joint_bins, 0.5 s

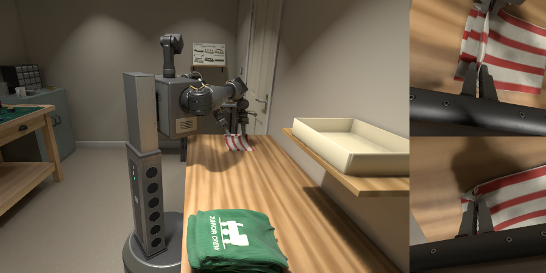R joints 97 -19 -130 44 -75 32 2, 603 -26 49, -3 -18 -98, -49 -85 18, 5. L joints 97 18 -114 115 -45 -25 -28, 508 28 51, 34 -37 -86, -49 -85 17, 6. Torso joints 679. Base. Camera -496 -1073 566, 55 76 -34, 81 -58 2

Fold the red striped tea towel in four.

120 126 125 118 132 128 132 6 122 132 125 122 135 129 109 17 128 128 128 128
